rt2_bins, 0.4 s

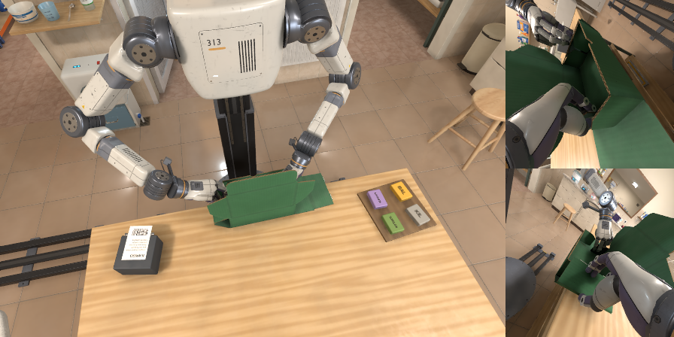R 297 -134 881, 0 26 -97, -1 97 26, 45, tips 15 18 125, 24 80 125, 6 77 125, -10 40 66, -22 39 60. L 331 121 834, 45 7 -89, -18 98 -1, 0, tips 15 -36 124, 25 -48 125, 6 -48 123, -10 -43 56, -22 -42 51. Base. Camera 804 -64 1762, -56 8 -82, 19 98 -4

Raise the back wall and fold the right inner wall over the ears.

0 128 128 128 128 128 128 146 128 128 128 128 125 128 127 127 128 128 128 128 128 128 128 128 128 133 128 128 128 255 122 158 143 134 113 135 130 112 138 128 128 128 128 128 128 128 128 128
